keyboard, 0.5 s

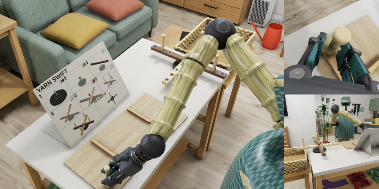R -117 989 605, -68 73 -7, -10 1 100, 35. Base. Camera 1051, 0 68 73, 100 -1 0

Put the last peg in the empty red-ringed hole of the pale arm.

> r2 x27
